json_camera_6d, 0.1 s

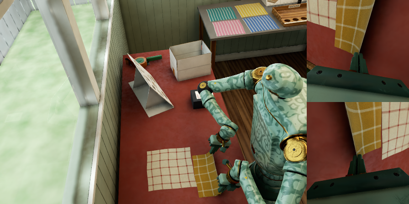R 337 285 1551, -28 69 67, -96 -16 -24, 2. L 345 450 1382, -28 68 68, 96 15 24, 2. Base. Camera 1353, -11 -71 -70
{"right": {"position": [0.337, 0.285, 1.551], "rotation": [0.061, 0.706, -0.706, -0.959, -0.156, -0.238], "gripper": 0.002}, "left": {"position": [0.345, 0.450, 1.382], "rotation": [-0.058, -0.714, 0.698, 0.960, 0.153, 0.236], "gripper": 0.002}, "base": [0.000, 0.000, 0.000]}

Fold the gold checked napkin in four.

{"right": {"position": [0.350, 0.290, 1.556], "rotation": [0.061, 0.713, -0.699, -0.947, -0.180, -0.265], "gripper": 0.000}, "left": {"position": [0.358, 0.455, 1.386], "rotation": [-0.056, -0.709, 0.703, 0.950, 0.178, 0.256], "gripper": 0.000}, "base": [0.000, 0.000, 0.000]}
